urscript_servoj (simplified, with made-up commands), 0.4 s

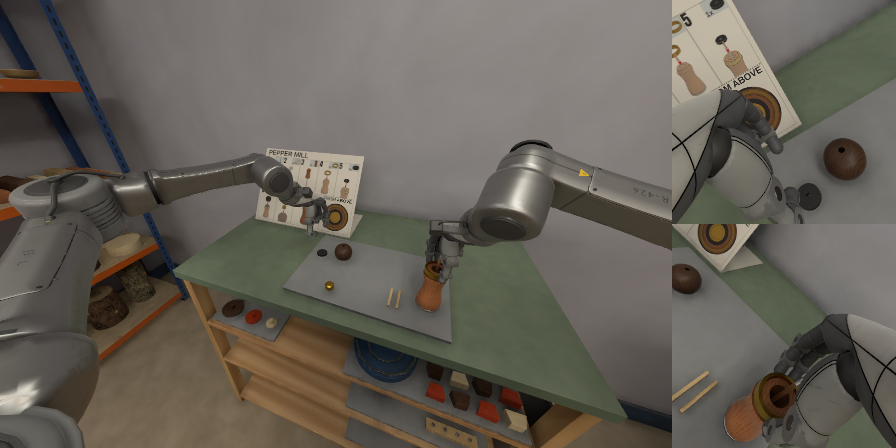R joints 83 55 -56 112 -113 85 -116, 575 -81 126, 1 2 -100, 99 17 1, 47, tips 13 19 134, 26 81 136, 6 82 136, -12 47 60. L joints 79 72 -71 90 -89 51 -149, 691 239 98, -2 -21 -98, -98 18 -2, 24, tips 15 -22 122, 17 -79 124, 7 -47 80, -11 -43 71. Torso joints 595. Base. Head 17 30. Camera 142 26 459, 83 25 -50, 28 -96 0
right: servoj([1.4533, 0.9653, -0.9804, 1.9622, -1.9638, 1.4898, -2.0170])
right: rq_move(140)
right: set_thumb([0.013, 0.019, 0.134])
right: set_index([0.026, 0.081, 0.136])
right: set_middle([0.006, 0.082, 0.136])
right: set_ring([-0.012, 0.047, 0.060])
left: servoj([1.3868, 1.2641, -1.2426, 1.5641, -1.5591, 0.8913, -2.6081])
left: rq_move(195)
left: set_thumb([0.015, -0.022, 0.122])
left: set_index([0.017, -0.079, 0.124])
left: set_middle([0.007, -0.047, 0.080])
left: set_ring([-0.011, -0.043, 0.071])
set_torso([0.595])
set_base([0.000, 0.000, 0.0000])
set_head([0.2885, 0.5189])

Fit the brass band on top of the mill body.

right: servoj([1.4514, 0.9651, -0.9819, 1.9637, -1.9644, 1.4894, -2.0155])
right: rq_move(126)
right: set_thumb([0.013, 0.016, 0.134])
right: set_index([0.026, 0.085, 0.136])
right: set_middle([0.006, 0.086, 0.136])
right: set_ring([-0.011, 0.046, 0.060])
left: set_index([0.017, -0.080, 0.124])
set_base([0.000, 0.000, -0.0001])
